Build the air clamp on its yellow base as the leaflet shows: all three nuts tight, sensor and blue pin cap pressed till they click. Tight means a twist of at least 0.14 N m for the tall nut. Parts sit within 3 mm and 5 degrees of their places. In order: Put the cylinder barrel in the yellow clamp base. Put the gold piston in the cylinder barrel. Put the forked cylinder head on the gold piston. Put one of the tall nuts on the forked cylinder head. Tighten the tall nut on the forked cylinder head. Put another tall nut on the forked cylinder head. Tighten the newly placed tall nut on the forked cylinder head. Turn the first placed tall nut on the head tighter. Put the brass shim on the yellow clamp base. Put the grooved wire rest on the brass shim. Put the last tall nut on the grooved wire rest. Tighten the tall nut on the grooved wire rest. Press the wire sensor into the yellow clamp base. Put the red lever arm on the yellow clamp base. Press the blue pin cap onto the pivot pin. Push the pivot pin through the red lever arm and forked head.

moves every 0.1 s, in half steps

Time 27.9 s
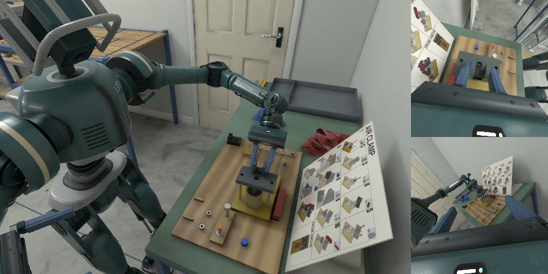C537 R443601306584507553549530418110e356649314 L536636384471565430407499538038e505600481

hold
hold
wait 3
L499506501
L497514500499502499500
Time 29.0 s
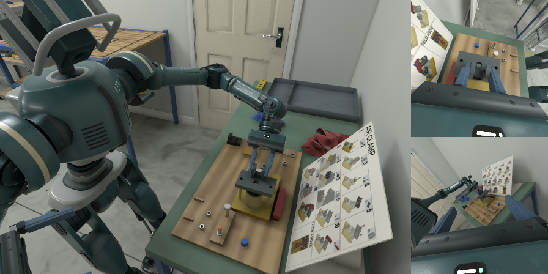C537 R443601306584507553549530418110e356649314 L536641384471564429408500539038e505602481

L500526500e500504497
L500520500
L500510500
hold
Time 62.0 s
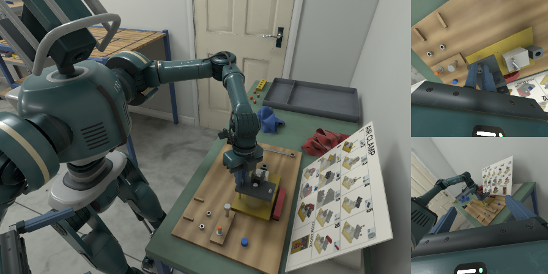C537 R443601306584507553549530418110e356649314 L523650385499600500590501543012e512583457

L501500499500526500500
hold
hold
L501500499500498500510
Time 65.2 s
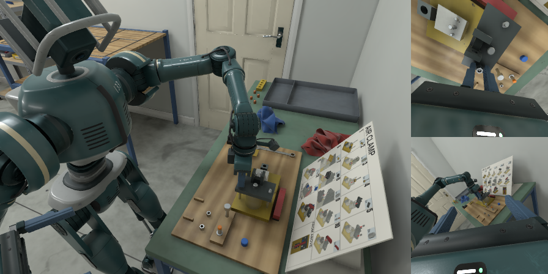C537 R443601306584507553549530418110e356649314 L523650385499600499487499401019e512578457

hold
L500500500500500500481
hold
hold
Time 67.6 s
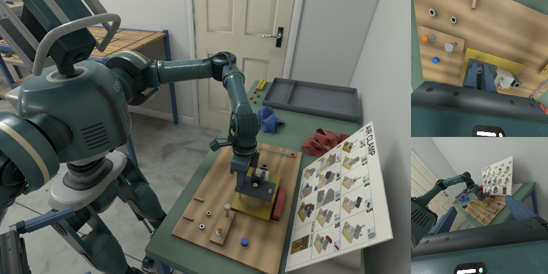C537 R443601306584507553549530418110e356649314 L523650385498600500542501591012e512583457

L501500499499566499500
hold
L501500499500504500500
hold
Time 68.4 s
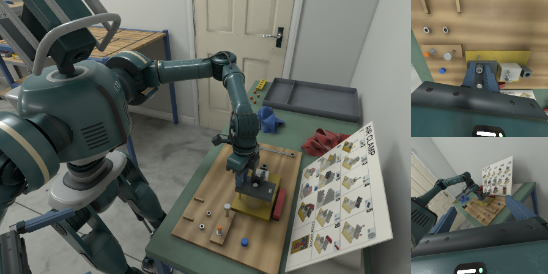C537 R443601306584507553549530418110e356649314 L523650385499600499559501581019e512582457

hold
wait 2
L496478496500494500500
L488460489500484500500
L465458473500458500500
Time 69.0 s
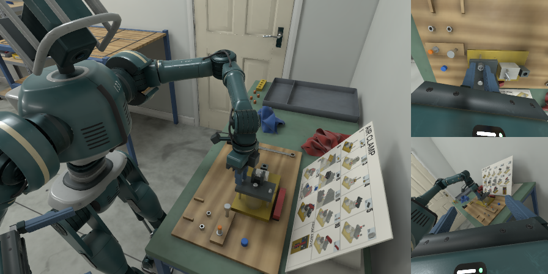C537 R443601306584507553549530418110e356649314 L522646384499600499555501584019e512580457

L444472456500432500508
L433482444501418499500
L431492444501416499500e496482442
L435506449500416500500e494486443
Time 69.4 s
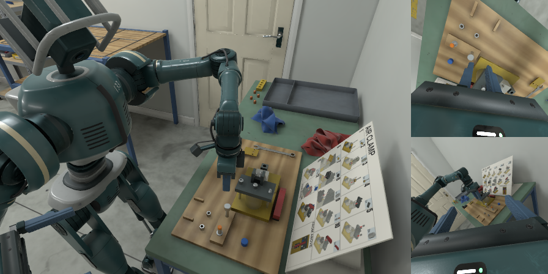C537 R443602306584507553549530418110e356649314 L509642373499600500504500600027e512577447

L442522453500416500500
L450544459500414500500
L459562467500414500500
L465574473497416500500
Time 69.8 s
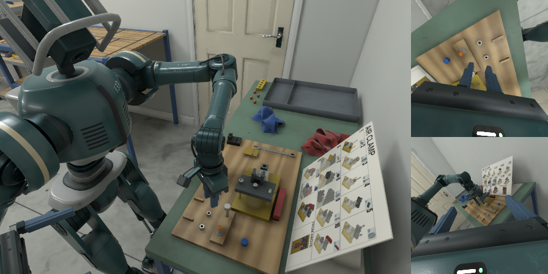C537 R443601306584507553549530418110e356649314 L499650364499600501446499584027e510579436

L469578474497418500500
L474570477500426500500
L478556482500440500500
L488532489499464499500
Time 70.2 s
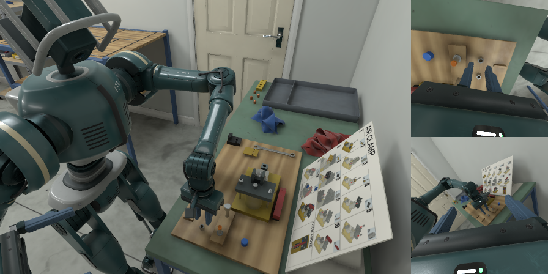C537 R443602306584507553549530418110e356649314 L493664359499600501411499545027e509587429

L494512497499486499500
L500502500
hold
hold
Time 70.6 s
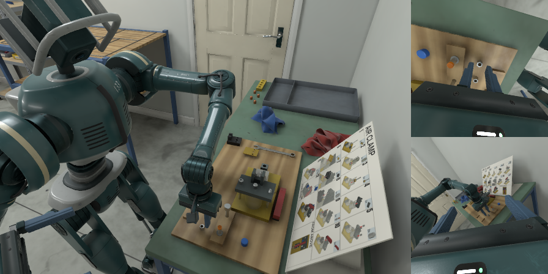C537 R443601306584507553549530418110e356649314 L492666359500600500408500540027e509588428

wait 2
L500514500499498501500
L500528500499496501500
L500532500
L500526497500498503500
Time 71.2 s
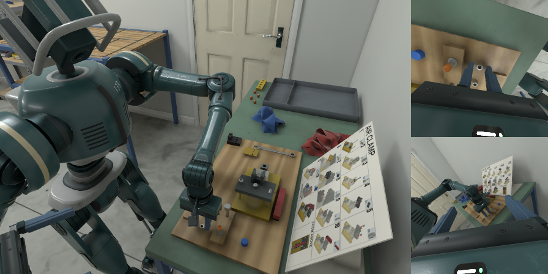C537 R443601306584507553549530418110e356649314 L492670359499600500407499538027e509590428

L500514497
L500506500
hold
L499500501499500499473
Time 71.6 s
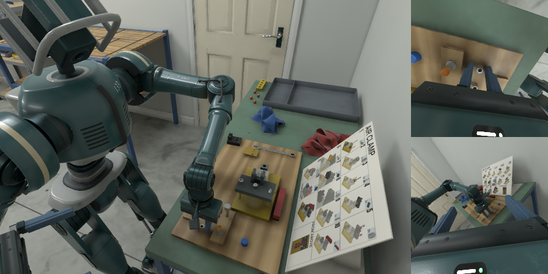C537 R443601306584507553549530418110e356649314 L492672359498600500407498537027e509592427

hold
hold
hold
hold
hold
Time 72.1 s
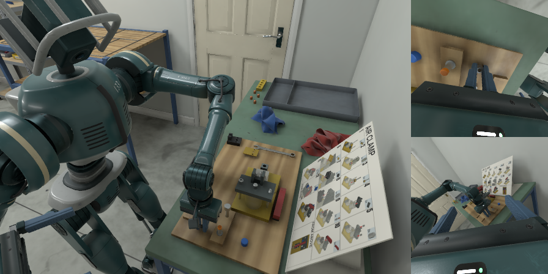C537 R443601306584507553549530418110e356649314 L492672359498600499407499537012e509592428

hold
hold
L506482500501486501500e501482501
L511462503501468501500
L519450507501444499500
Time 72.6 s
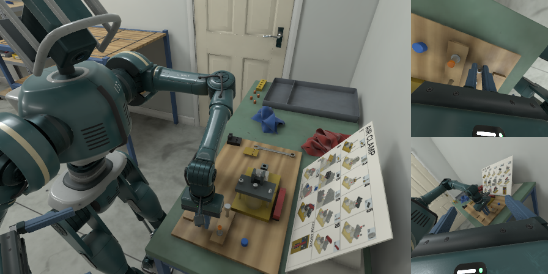C537 R443602306584507553549530418110e356649314 L494667359498600499403498523012e509588428

L526448508501426499500
L531446507500416500500
L531448510501414501500
L531448510500414500500
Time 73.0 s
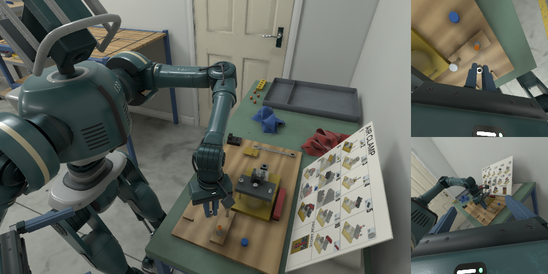C537 R443601306584507553549530418110e356649314 L500656361498600499407498463012e510582433

L531448510501414499500
L532450512500414500500
L535456512501414501500
L539464513501414501500e499472514
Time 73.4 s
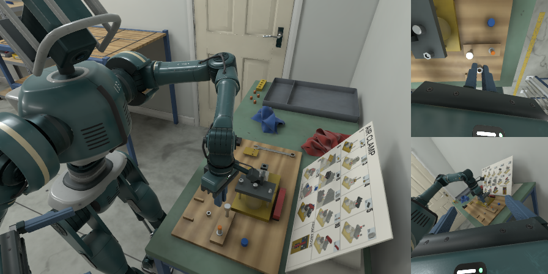C537 R443601306584507553549530418110e356649314 L507646364498600499446498416012e510577437

L543470512501414499500
L549480515501414499500
L552488515500416500500
L556494517500416500500
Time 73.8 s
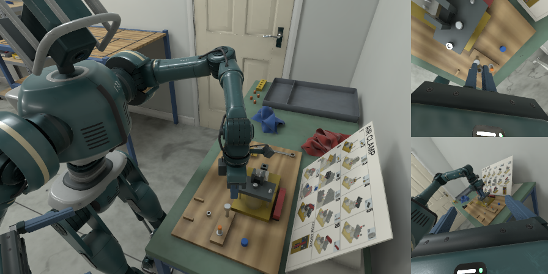C537 R443602306584507553549530418110e356649314 L517642367499600499505499400012e510573440

L559496517500414500500
L560500519501414499500
L560500519501414499500
L560500519500414500500
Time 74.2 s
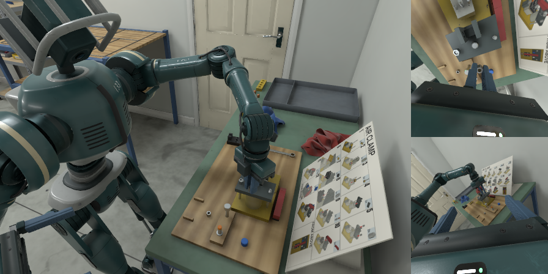C537 R443601306584507553549530418110e356649314 L530642371499600500563500423012e511573442

L560500519500416500500
L557500518500416500500
L556502517501418499500
L545510514501436499500e497500494
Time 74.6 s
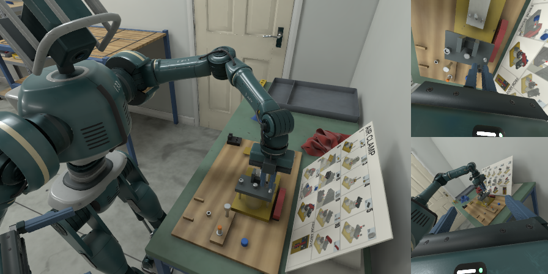C537 R443601306584507553549530418110e356649314 L542642375499600500596501472012e511574442

L526518508500460500500
L514512504499480499500
hold
hold
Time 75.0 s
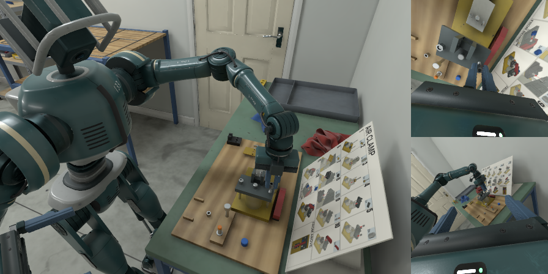C537 R443601306584507553549530418110e356649314 L544645376499600499599500485012e511574441

L500500500500500500500
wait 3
L499508499501500501500
L499514499
L499516501
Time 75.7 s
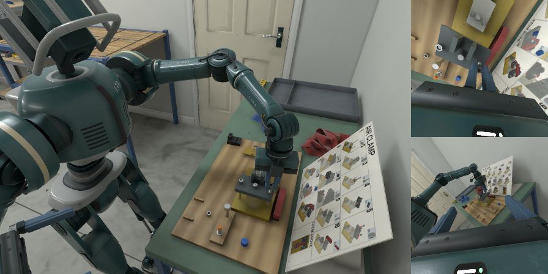C537 R443601306584507553549530418110e356649314 L544646375499600500599501485012e511575440

L500512500
L500512500
L500510500
L500508500
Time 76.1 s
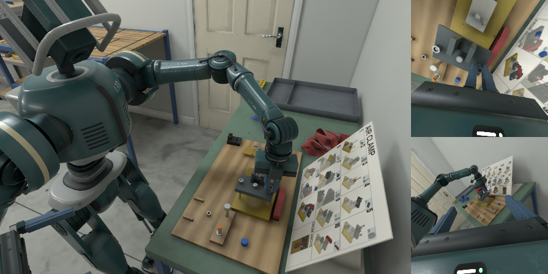C537 R443601306584507553549530418110e356649314 L544649376499600500599501485012e511577440

hold
hold
hold
L500502500500542500500
L500502500500586500500
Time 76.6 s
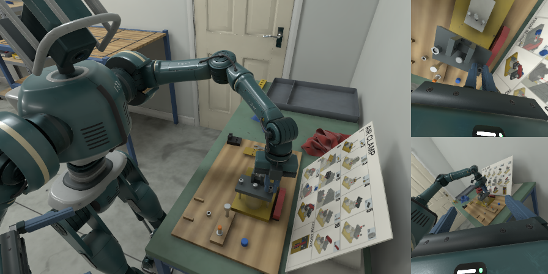C537 R443601306584507553549530418110e356649314 L544649376499600500597501475012e511577440

L500502500500606500500
L500502500500606500500
L500502500499608501500
L500502500499608501500
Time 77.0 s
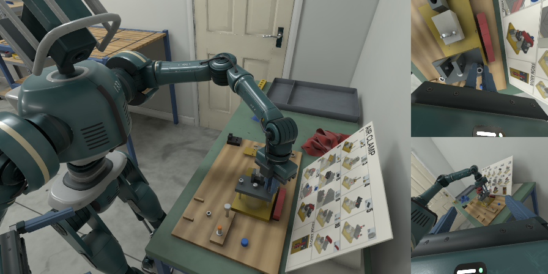C537 R443601306584507553549530418110e356649314 L544649376499600500552500414012e511579441

L500502500500606500500
L500502500500606500500
L500502500500608500500
L499502499500608500500
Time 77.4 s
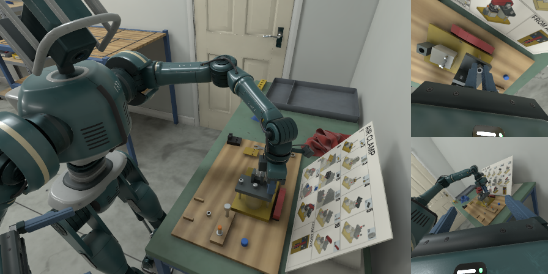C537 R443601306584507553549530418110e356649314 L544649376499600500477500403012e512581441

L499502499501606501500
L499502499501606501500
L499502499499608501500
L499502499499608501500e500498500
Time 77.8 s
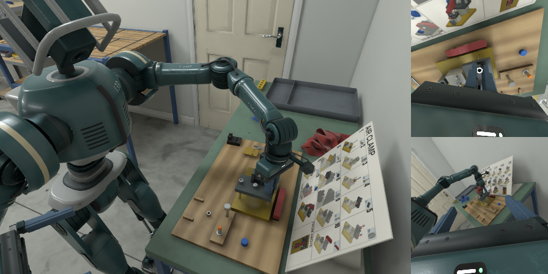C537 R443601306584507553549530418110e356649314 L544649376499600500416499446012e512582442

L499502499499608501500
L499500499500608500500
L499500499501606501500
L499500499500606503500
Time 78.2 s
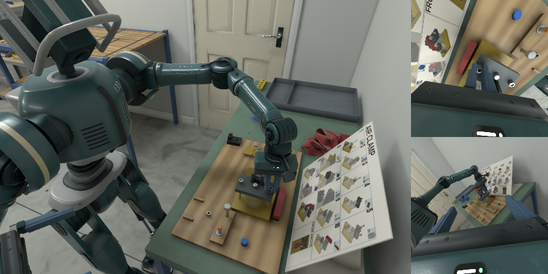C537 R443601306584507553549530418110e356649314 L544649376499600500402499521012e512582442

L499500499499608501500
L499500499499608501500
L499500499499606501500
L499500499499606501500
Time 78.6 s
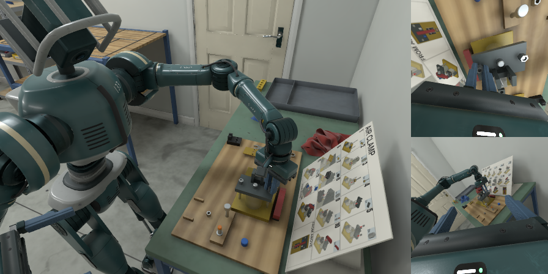C537 R443601306584507553549530418110e356649314 L544649376499600500445500583012e512584442

L499500499499608501500
L499500499500608500500
L499500499501608501500
L499500499500606503500
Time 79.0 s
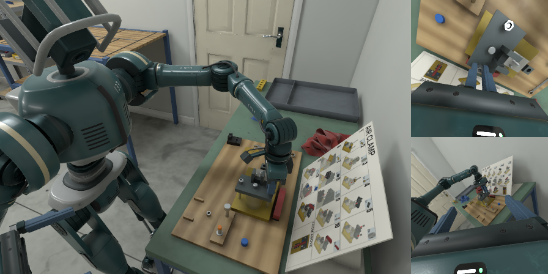C537 R443601306584507553549530418110e356649314 L544649376499600500519500598012e512585442

L499500499499606501500
L499500499499600501500
L499500499500564500500
L499500499500526500500
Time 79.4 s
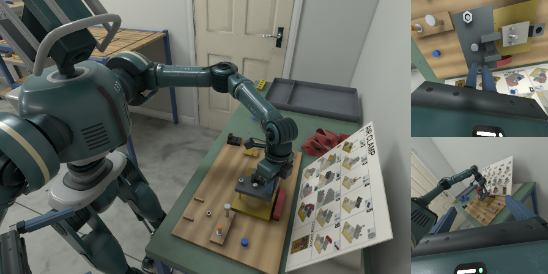C537 R443601306584507553549530418110e356649314 L544649376499600500575501566012e512586442

hold
hold
L499500499500498500510
L499500499500498500507
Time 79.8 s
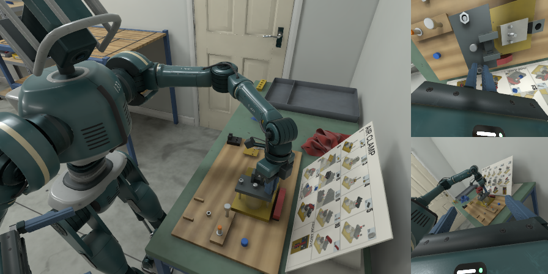C537 R443601306584507553549530418110e356649314 L544649376499600500576501564013e512586442

hold
hold
L501500501500492500500
L501500501500456500500e500494500
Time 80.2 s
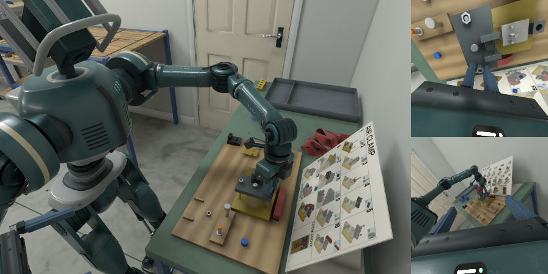C537 R443601306584507553549530418110e356649314 L544649375499600500575501566019e512586442

L501500501500414500500
L500500500500392500500
L500500500500390500500
L500500500500390500500
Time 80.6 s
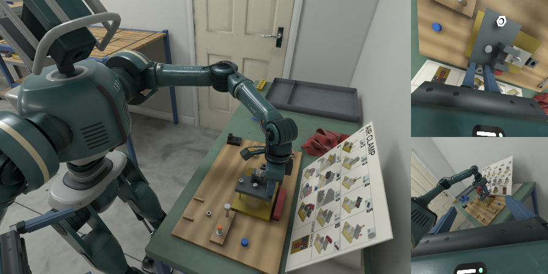C537 R443602306584507553549530418110e356649314 L544649376499600500516500599019e512585442

L500500500500388500500e500492497
L500500500500388500500
L500498500501390499500
L500500500501390499500
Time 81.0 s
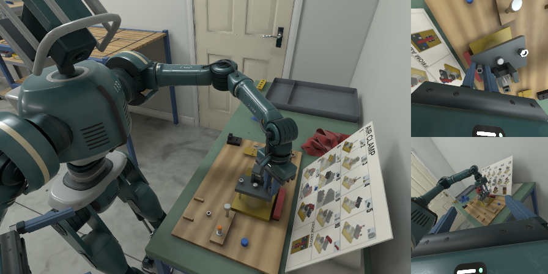C537 R443601306584507553549530418110e356649314 L544649376499600500440499580019e512584442

L500500500500388500500
L500500500500388500500
L500500500500388500500
L500500500501390499500e499488496
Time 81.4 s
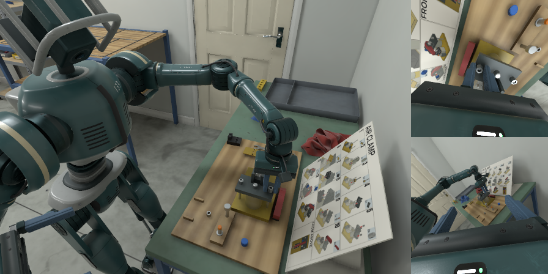C537 R443601306584507553549530418110e356649314 L544649376498600500401499511019e512583442

L500500500501390499500
L500500500500388497500
L500500500499388499500
L500500500500388500500
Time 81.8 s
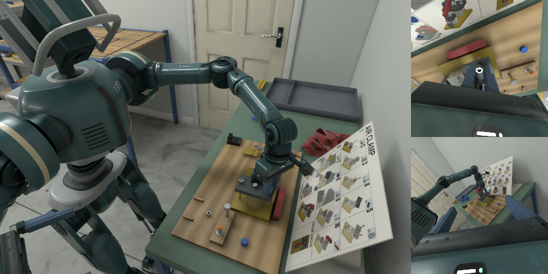C537 R443601306584507553549530418110e356649314 L544649376499600500423499436019e512581442

L500500500500390500500
L500500500500390500500
L500500500500388500500
L500500500501388499500
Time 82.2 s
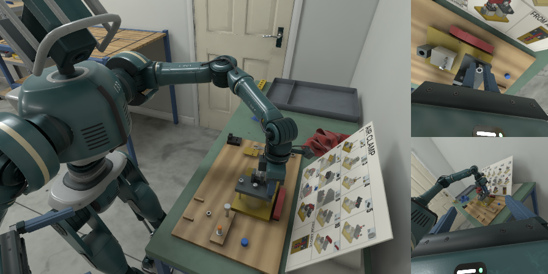C537 R443601306584507553549530418110e356649314 L544649376499600499493499400019e511581441

L500500500501390499500e499488493
L500500500500390500500
L500500500500388500500
L500500500500388500500
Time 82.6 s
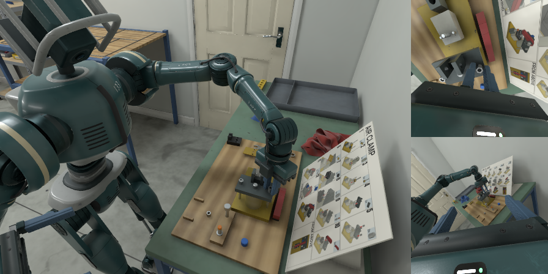C537 R443601306584507553549530418110e356649314 L544649376499600500567500426019e511579441

L500500500500396500500
L500500500500434500500
L500500500500474500500
hold
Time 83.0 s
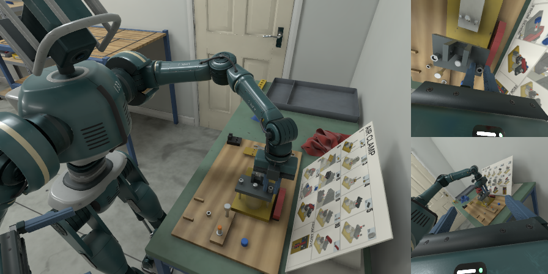C537 R443601306584507553549530418110e356649314 L544649375499600500594501467019e511578440

L500500500500500500481
hold
hold
hold
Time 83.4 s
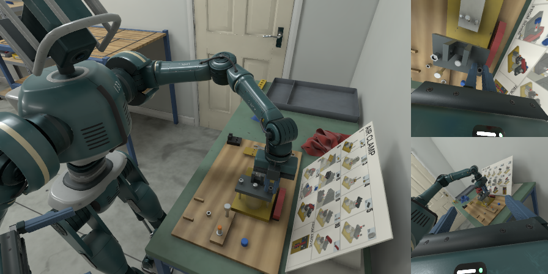C537 R443601306584507553549530418110e356649314 L544649375499600500594501467012e511578440

L500500500500508500500
L500500500500546500500
L500500500500586500500
L500500500500606500500
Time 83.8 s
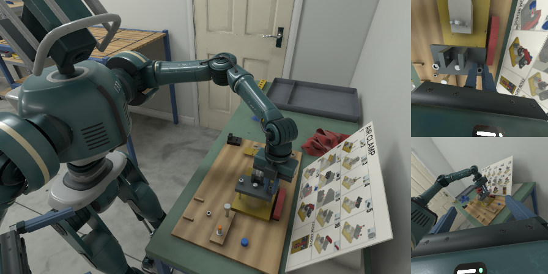C537 R443601306584507553549530418110e356649314 L544649375499600500579501439012e511579441

L500500500500610500500
L500500500500612500500
L500500500500612500500
L500500500500612500500e500498500
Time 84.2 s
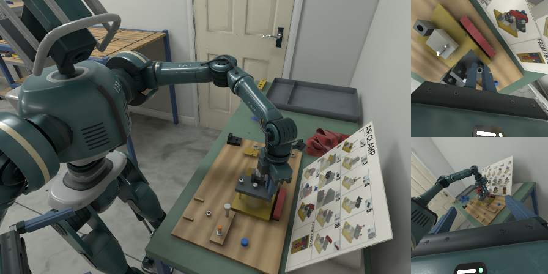C537 R443601306584507553549530418110e356649314 L544649376499600500511500401012e511581441

L500500500500610503500
L500500500501610501500
L500500500500612500500
L500500500499612501500
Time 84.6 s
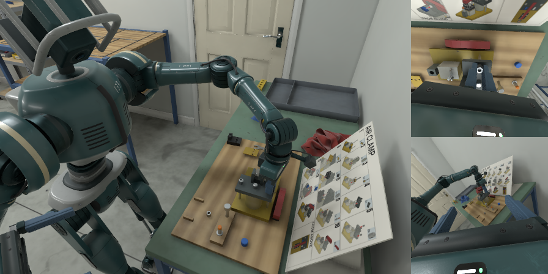C537 R443601306584507553549530418110e356649314 L544649376499600500436500423012e512581441

L500500500499612501500
L499500499499610501500
L499500499500610500500
L499500499499612501500
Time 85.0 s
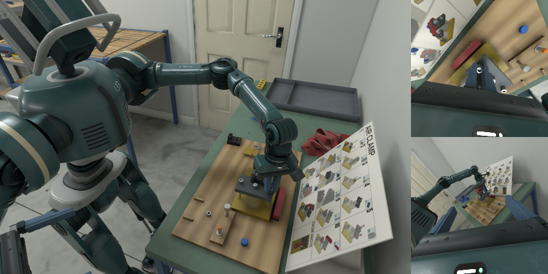C537 R443601306584507553549530418110e356649314 L544649376499600500400499492012e512583442

L499500499499612501500
L499500499499612501500
L499500499499610501500
L499500499499610501500
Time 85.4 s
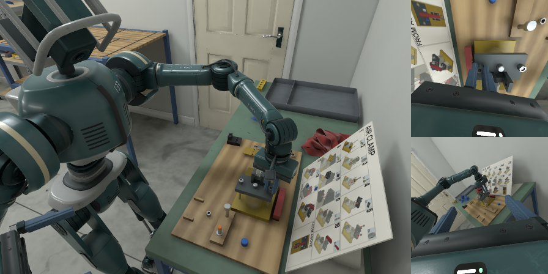C537 R443601306584507553549530418110e356649314 L544649376499600500425500567012e512584442

L499500499501612501500
L499500499501612501500
L499500499500612503500
L499500499499610501500e500496500
